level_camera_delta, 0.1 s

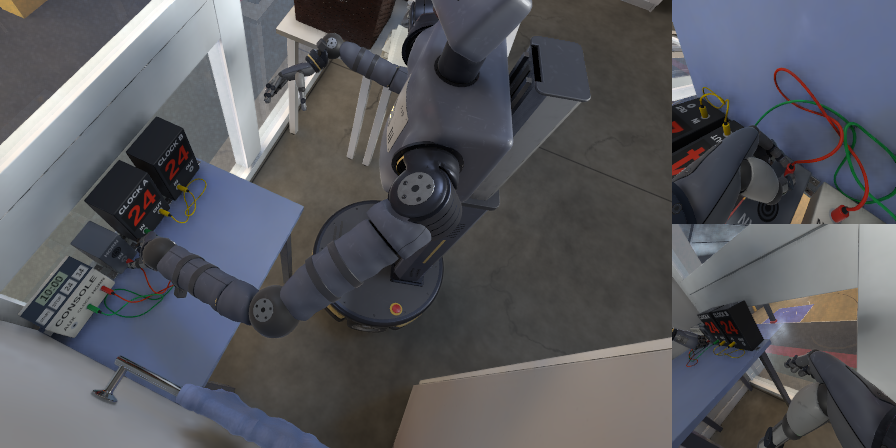R -70 962 845, -17 58 -80, -98 0 20, 96, tips 15 -12 123, 21 106 124, 4 106 125, -13 107 122, -28 104 102. L -430 1005 327, -84 53 -13, -29 -64 -71, 3, tips 15 -36 124, 16 -62 125, 7 -45 63, -10 -43 56, -22 -41 51. Base. Camera 1052, 8 91 41, 100 -9 0

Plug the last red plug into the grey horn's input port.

R500500500t500500500 L500500500500500500503t500501500i500499500m500500500r500500500l500500500 B500500500
